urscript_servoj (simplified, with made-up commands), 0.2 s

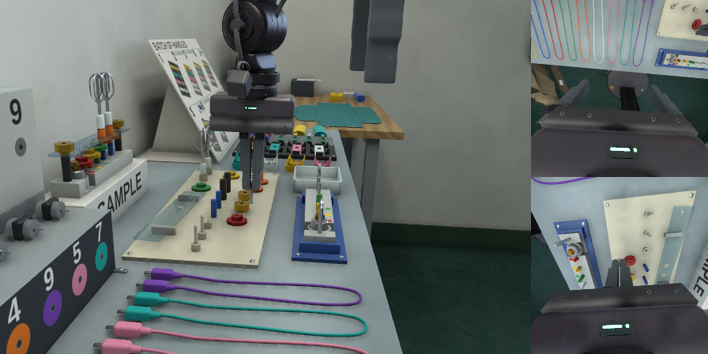R joints 91 24 -115 90 -66 1 66, 487 -105 883, 1 0 -100, 100 -1 1, 2. L joints 153 18 -147 132 -33 29 -172, 366 131 1063, 0 0 -100, 0 -100 0, 110. Torso joints 787. Base. Camera 416 529 1082, 8 -95 -29, -100 -9 2
right: servoj([1.5909, 0.4243, -2.0006, 1.5637, -1.1455, 0.0125, 1.1485])
right: rq_move(250)
left: servoj([2.6780, 0.3178, -2.5608, 2.3030, -0.5798, 0.5043, -3.0086])
left: rq_move(0)
set_torso([0.787])
set_base([0.000, 0.000, 0.0000])

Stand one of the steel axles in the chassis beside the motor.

right: servoj([1.5995, 0.5012, -1.9719, 1.7798, -1.1855, -0.0571, 1.2702])
right: rq_move(255)
left: servoj([2.6772, 0.3170, -2.5612, 2.3012, -0.5799, 0.5047, -3.0096])
set_base([0.000, 0.000, 0.0003])
